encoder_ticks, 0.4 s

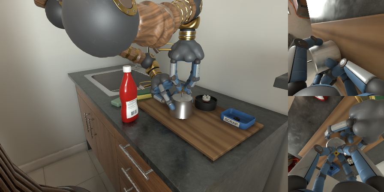R joints 53 29 -73 94 28 -101 29, 636 -250 135, 0 0 -100, 100 -8 0, 16, tips 0 -16 178, 17 -1 178, 1 19 178, -18 0 178. L joints -45 37 63 40 19 -73 -66, 640 -216 21, -7 -78 -62, -67 50 -55, 13, tips 0 -37 113, 71 2 179, -2 -70 179, 22 0 131. Torso joints 623. Base. Camera 140 -651 365, 55 73 -40, 80 -61 -2
2653,2379,1212,3114,2372,897,2375,16,0,-16,178,17,-1,178,1,19,178,-18,0,178,1533,2463,2761,2499,2263,1218,1298,13,0,-37,113,71,2,179,-2,-70,179,22,0,131,623,0,0,2048

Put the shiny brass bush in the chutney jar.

2652,2368,1208,3085,2359,928,2364,1,0,-7,173,4,0,171,2,4,170,-6,0,171,1534,2464,2760,2496,2259,1220,1300,1,0,-34,122,52,-9,176,8,-51,176,27,0,118,623,0,0,2048
